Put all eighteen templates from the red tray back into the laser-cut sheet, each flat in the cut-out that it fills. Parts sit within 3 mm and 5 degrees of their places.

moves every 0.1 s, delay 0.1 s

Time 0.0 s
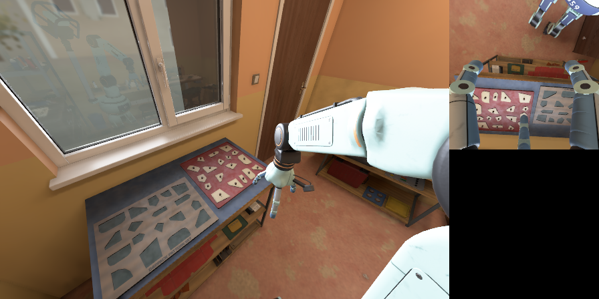C538 R546620333500600499403500475142t500418647i571541647m429541647e547515257 E485537

hold
B501499501
B504496503
B508491507
B512487511
B516483514
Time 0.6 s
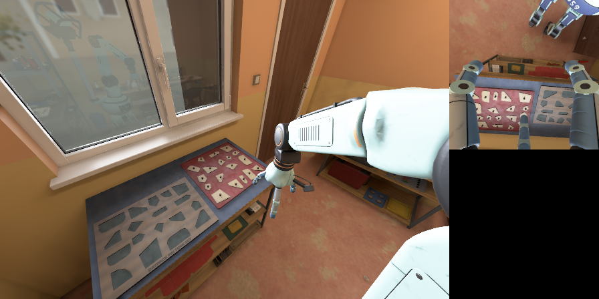C538 R546620334500600499403500475142t500418647i571541647m429541647e548515258 E485537

B519480517
B522476520
B525473522
B528470525
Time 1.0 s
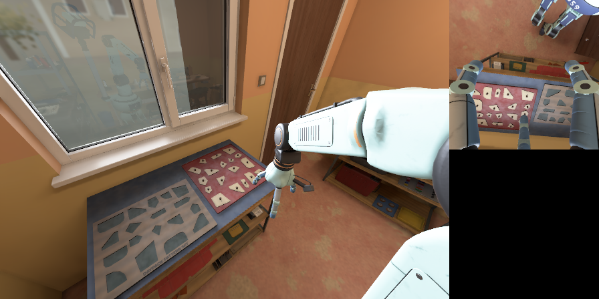C538 R546620333500600499403500475142t500418647i571541647m429541647e548515258 E485537

B530469527
B533467529
B534465530
B534464530
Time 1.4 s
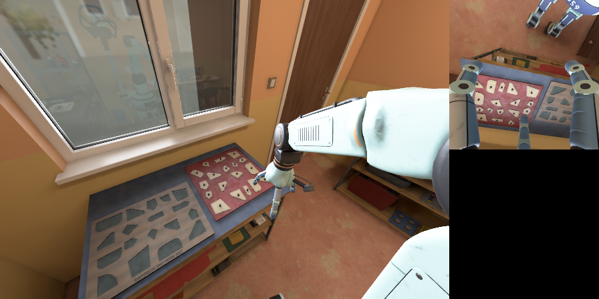C538 R546620334500600499403500475142t500418647i571541647m429541647e548515258 E485537

B535463531
B535463531
B534465530
B534466530
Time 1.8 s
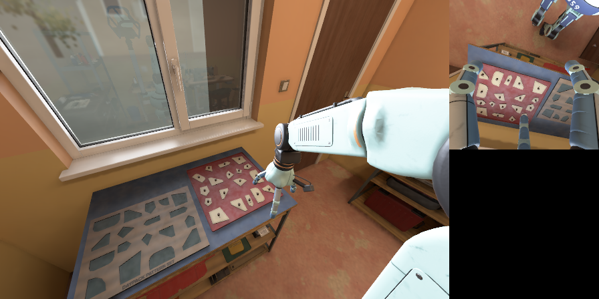C538 R546620333500600499403500475142t500418647i571541647m429541647e547515257 E485537

B532466529
B531467528
B529469526
B526473523
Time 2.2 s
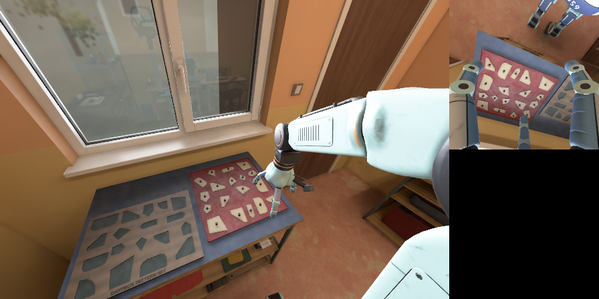C538 R546620333501600499403500475142t500418647i571541647m429541647e549515260 E485537

B523476521
B520479518
B517482515
B513486511
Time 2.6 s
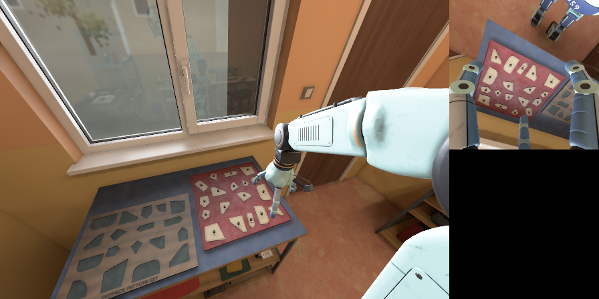C538 R546620333500600499403500475142t500418647i571541647m429541647e547515257 E485537

B509490508
B505494505
hold
hold
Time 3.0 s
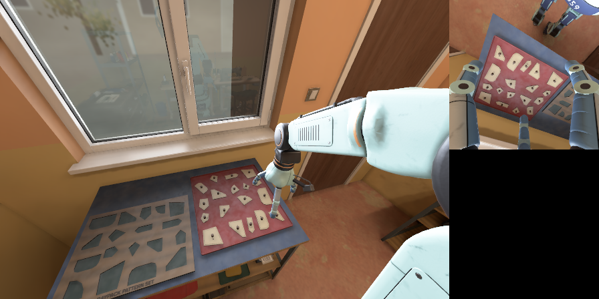C538 R546620333500600499403500475142t500418647i571541647m429541647e547515257 E485537

hold
hold
hold
E500504
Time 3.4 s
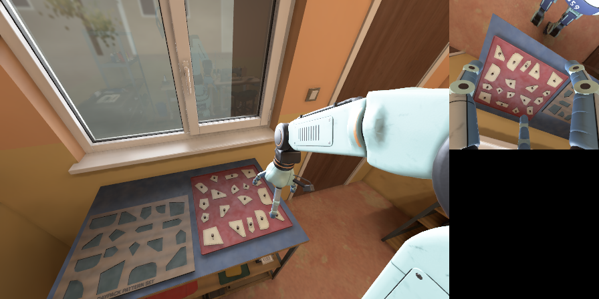C538 R546620333500600499403500475142t500418647i571541647m429541647e548515257 E485537

E502521
E505543
E507557
E507550
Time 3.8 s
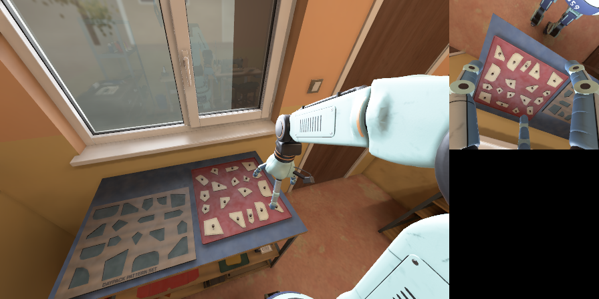C542 R547618334500600499403500476142t500418647i571541647m429541647e548513258 E486542

hold
hold
hold
hold
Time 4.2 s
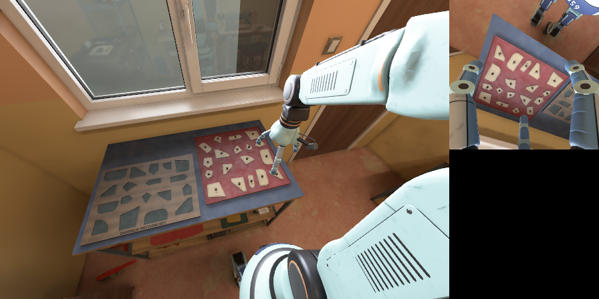C552 R549615334500600499402500478142t500418647i571541647m429541647e548510258 E487551

hold
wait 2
R500503504t500512500i490494500m510494500
R501507509
R502514517t500511499i491495499m509495499
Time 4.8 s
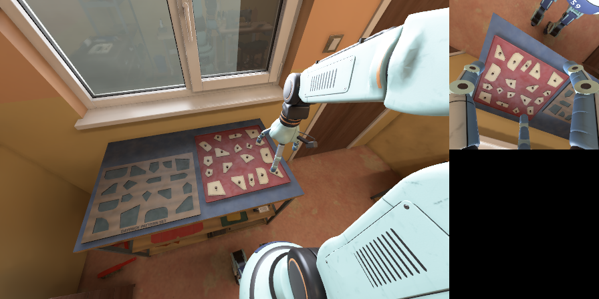C552 R549615335500600499402500478134t500425647i565538647m435538647e548510259 E487552

R503520525t500507499i491495499m509495499
R504527534t500506500i490495500m510495500
R505532541t500505500i490494500m510494500
R505535544t500506500i489494500m511494500
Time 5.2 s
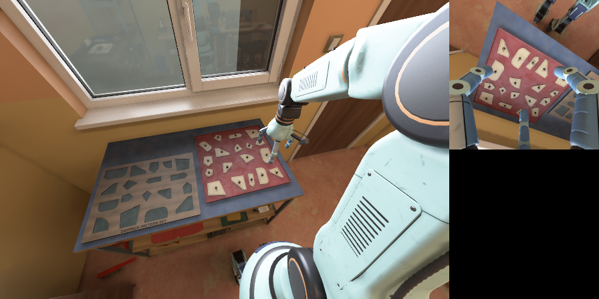C552 R551623345500600499402500478113t500434646i555532646m445532647e549513273 E487552

R505534543t500507500i490494500m510494500
R505534543t500508500i490494500m510494500
R505533543t500508500i490494500m510494500
R505534543t500508500i490494500m510494500
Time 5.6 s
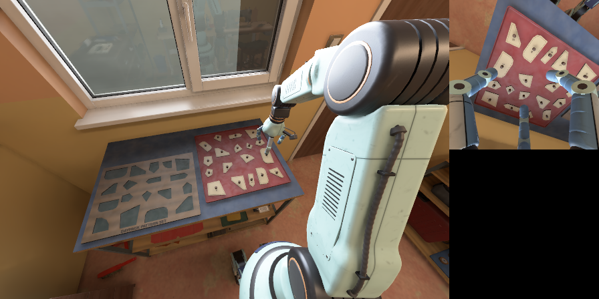C552 R553641366500600498402500478086t500444647i542524647m458524647e550524295 E487552

R505535544t500509500i490494500m510494500
R505534544502500500500t500510500i490494500m510494500
R505534543t500512500i489494500m511494500
R505534543t500512500i489494500m511494500
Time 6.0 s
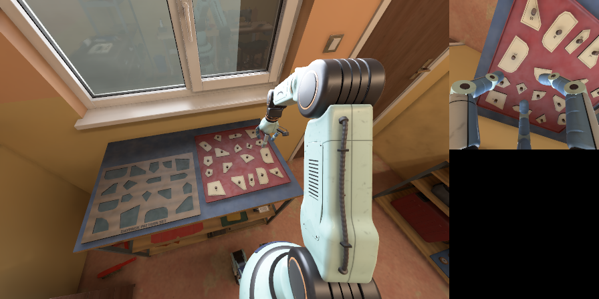C552 R555656385500600499402500478060t500455647i530517647m470517647e551540313 E487552

R505534543t500512500i490494500m510494500
R504532540t500512500i495497500m505497500
R503528535t500512500i496498500m504498500
R503521526t500506500
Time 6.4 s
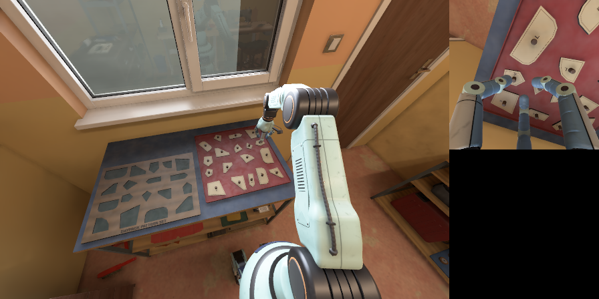C552 R558670403500600499402500478035t500470647i520512647m480512647e553561327 E487552

R502516518t500507497i488493495m512493495
R501510511t500504500i499499500m501499500
R500505505t500508498i491495496m509495496
Rt500501501i505503502m495503502
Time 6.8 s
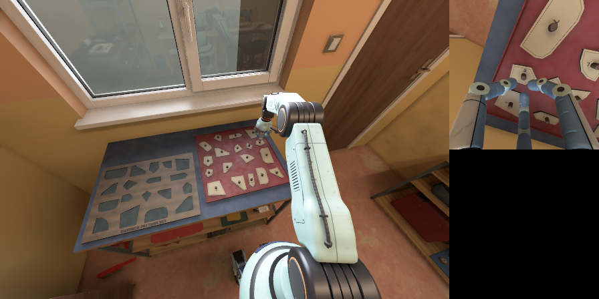C552 R558676410500600499402500478020t500478646i514508645m486508645e553574332 E487552

R500501500t500500501
hold
hold
R501502500
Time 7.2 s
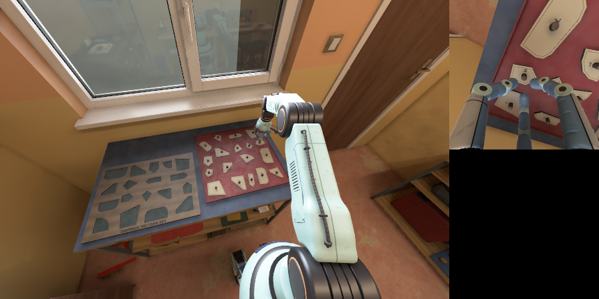C552 R558677410500600500402500478025t500479646i518510646m482510646e553575332 E487552

R501505499
R501509499
R501512499t500505500i496498500m504498500
R501514500
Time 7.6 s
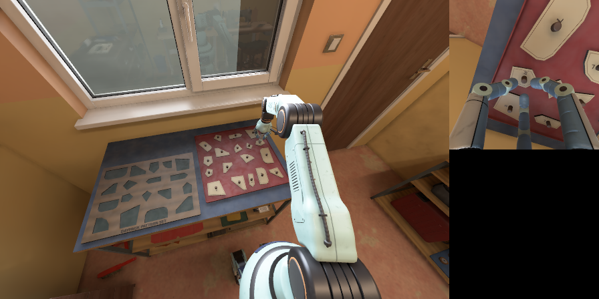C552 R559680410500600500402500478026t500479647i518511646m482511647e554576333 E487552

R500514500t500505500i496497500m504497500
R500511500t500505500i496497500m504497500
R500506500t500505500i496497500m504497500
R500503500t500505500i496498500m505498500
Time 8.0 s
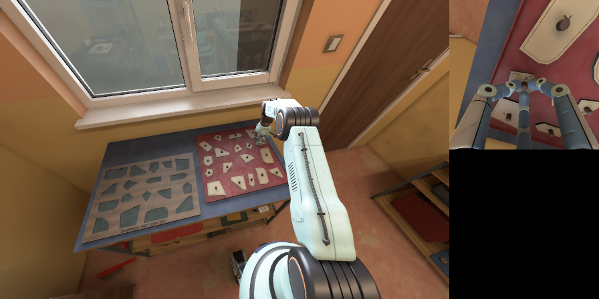C552 R559685410500600500402500478013t500486647i513507647m487507647e554580334 E487552

Rt500505500i495498500m505498500
Rt500502499i497498499m503499499
Rt500506496i491495494m509495494
R500500500t500511493i485491490m515491490
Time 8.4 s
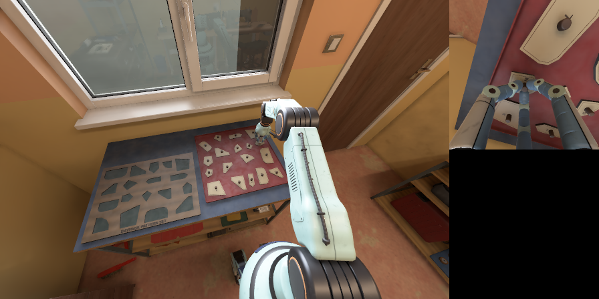C552 R559685410500600500402500478009t500489647i511507647m489507647e554580334 E487552

R500496500t500513493i483491489m516490489
R499491499i484491490m515491490
R496486496500502500500
R490483492500505500500t500511494
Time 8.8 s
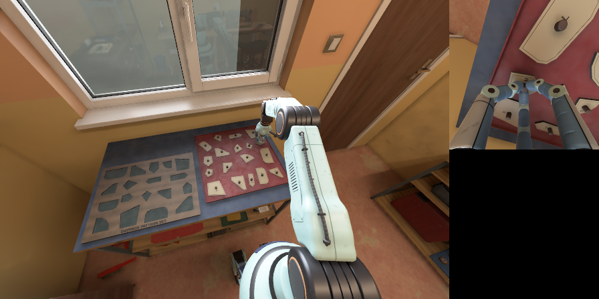C552 R559683409500600500402500479006t500490646i511506646m490506646e554579333 E487552

R479483484500510500500
R468485476500515501500
R457489468500521501500
R451493463499524500500
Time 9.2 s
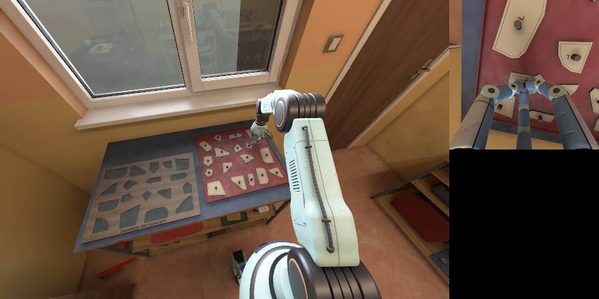C552 R547676401500600501400500497006t500490646i511506646m490505646e549566329 E487552

R448496460499525500500
R447499460499526501500
R447500460499526501500
R446500460499526501500
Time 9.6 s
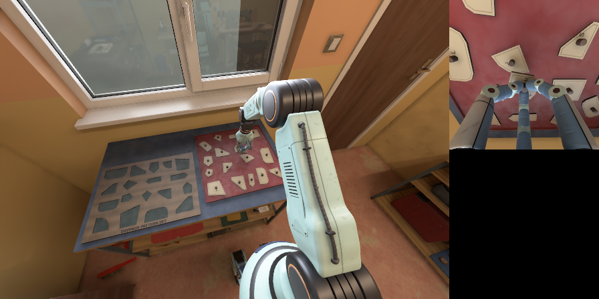C552 R527675386500600501405500530006t500490646i511506646m490505646e537553322 E487552

R446500460499526501500
R448500460499526501500
R447500460499526500500
R446500460499526500500
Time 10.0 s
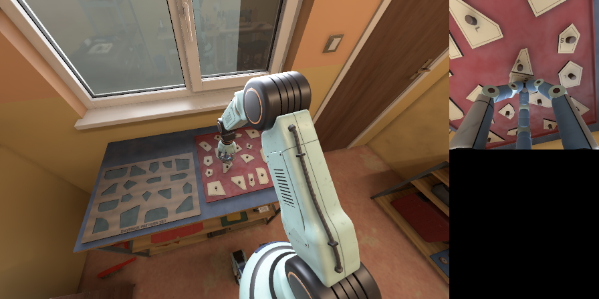C552 R501675366500600500427500568006t500490646i511506646m490505646e525547314 E487552

R446500459500527501500
R447500460500527501500
R448500461499526501500
R448502461499525501500
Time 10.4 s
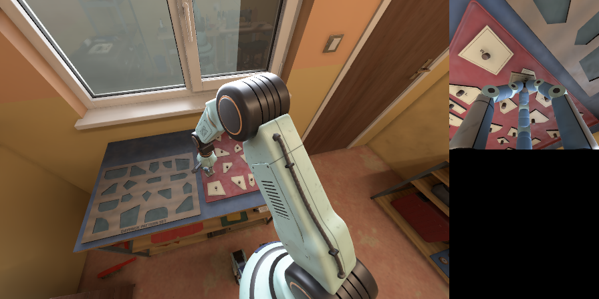C552 R477675349501600501459500591006t500490646i511506646m490505646e512544306 E487552

R452505464499523501500
R458508468499521501500
R468510476499516501500
R478510484500511501500
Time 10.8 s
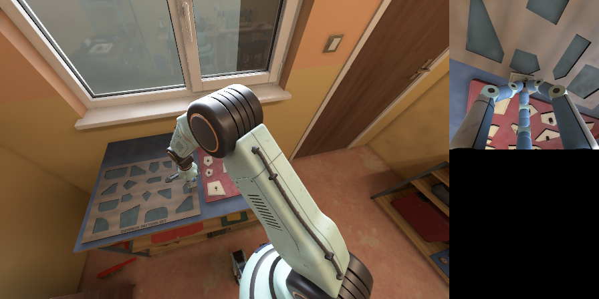C552 R457677334501600500491500600006t500490646i511506646m490505646e500546299 E487552

R487509491500507501500
R494506496
hold
R500501499
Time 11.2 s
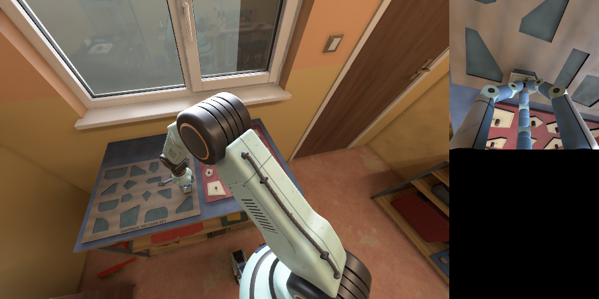C552 R452681330500600500499500600006t500490646i511506646m490505646e496549297 E487552

hold
R500500500
R500500501500501500500
R500502502
R500504502
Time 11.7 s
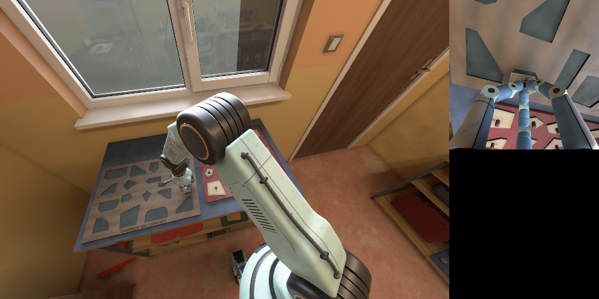C552 R452681330500600500500500600006t500490646i511506646m490505646e496550297 E487552

R499505502
R499505502
R500506501
R500506500
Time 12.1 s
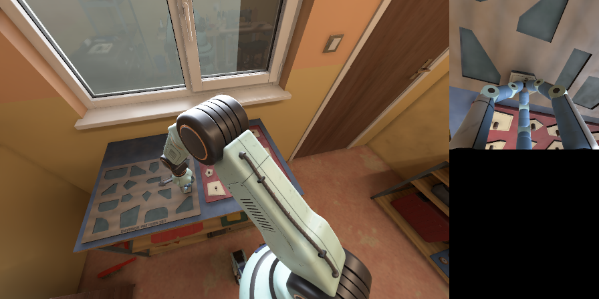C552 R452683331500600500500500600006t500490646i511506646m490505646e495551298 E487552

R500505500
R500505500
R500503500500501499500
hold
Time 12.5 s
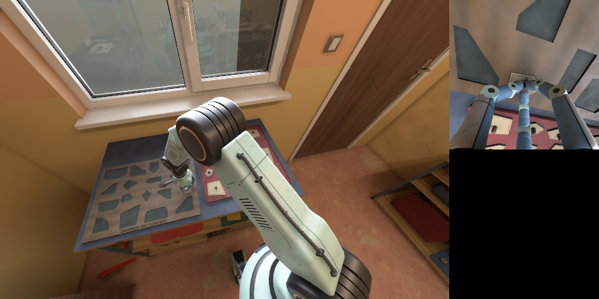C552 R452685331500600500500500600006t500490646i511506646m490505646e494553299 E487552

R500501500500500500500i484490490m515492491
hold
hold
Rt500508496i488493493m511495494
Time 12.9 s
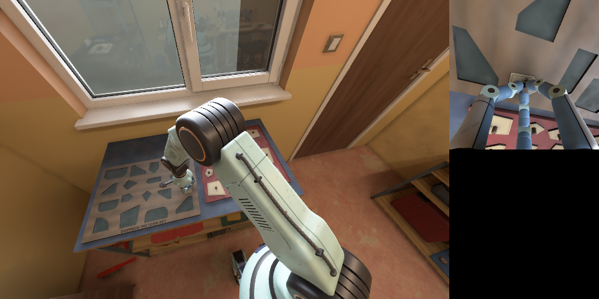C552 R452685331500600500500500600006t500490646i511506646m490506646e494553299 E487552

R500502500t500502499i496498498m503498498
Rt500499500i501501500m499501500
R500500500t500497500i503502500m497501500
R500495500t500494500i505503500m496502500
R501489501t500490500i507504500m493504500
R504485504500501500500t500493500i505503500
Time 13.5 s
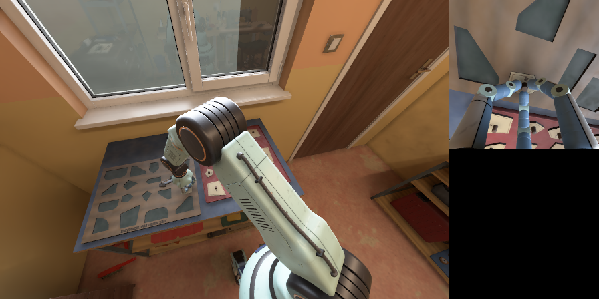C552 R452684331500600500500500600015t500485646i514508646m486507646e494553299 E487552

R510484508500503500500m496503500
R520486516500506500500
R530489523499508500500
R539493532499511500500
